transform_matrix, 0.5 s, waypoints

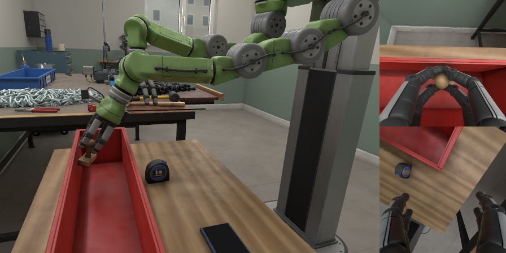R 658 -113 865, 3 12 -99, 49 -87 -9, 126, tips 18 -74 147, 18 74 147, -18 74 147, -18 -74 147. L 823 108 784, 53 0 -85, 0 -100 0, 0, tips 18 4 146, 18 -6 146, -18 -6 146, -18 5 145. Camera 786 819 1047, -32 -90 -28, -94 32 4
right matrix: 0.873 0.486 0.025 0.658 0.480 -0.869 0.122 -0.113 0.081 -0.094 -0.992 0.865; gripper: 0.126; thumb: 0.018 -0.074 0.147; index: 0.018 0.074 0.147; middle: -0.018 0.074 0.147; ring: -0.018 -0.074 0.147
left matrix: 0.848 -0.002 0.530 0.823 -0.001 -1.000 -0.003 0.108 0.530 0.002 -0.848 0.784; gripper: 0.000; thumb: 0.018 0.004 0.146; index: 0.018 -0.006 0.146; middle: -0.018 -0.006 0.146; ring: -0.018 0.005 0.145

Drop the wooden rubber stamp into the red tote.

right matrix: 0.873 0.486 0.025 0.658 0.480 -0.869 0.121 -0.112 0.081 -0.094 -0.992 0.817
left matrix: 0.848 -0.002 0.531 0.823 0.000 -1.000 -0.003 0.107 0.531 0.002 -0.848 0.736; thumb: 0.018 -0.009 0.139; index: 0.018 0.013 0.136; middle: -0.018 0.013 0.136; ring: -0.018 -0.012 0.136
